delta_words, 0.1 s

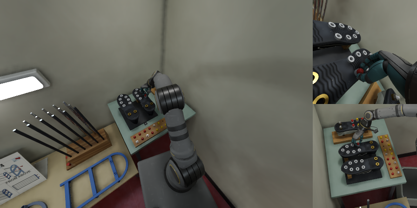R -83 547 586, 0 100 0, -80 0 60, 19, tips 13 24 104, 20 55 105, 6 55 106. Base. Camera 1490, 0 75 66, 100 0 0

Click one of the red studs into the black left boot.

R up 8 close 7t500504500i500497500m500495499 B500500500
